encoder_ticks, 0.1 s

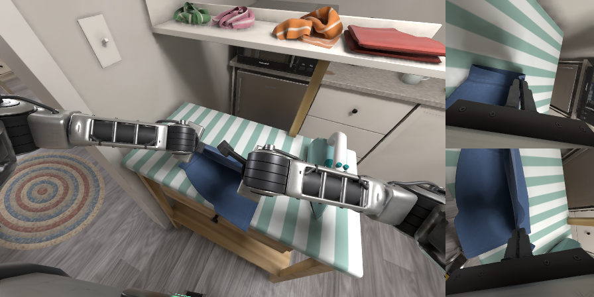R joints 52 21 -78 125 24 -107 12, 378 -31 961, 54 1 -84, 81 -29 51, 3. L joints 73 42 -100 114 28 -77 -19, 493 168 927, 63 12 -77, 76 -29 58, 5. Torso joints 483. Base. Head 9 49. Camera 117 12 1353, 65 10 -75, 15 -99 0
2634,2289,1164,3473,2325,834,2184,3,2880,2526,906,3341,2366,1174,1833,5,483,0,0,2048,2145,2602

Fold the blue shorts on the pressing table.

2618,2266,1104,3487,2254,807,2213,2,2854,2551,894,3374,2291,1184,1878,7,483,0,0,2048,2145,2601
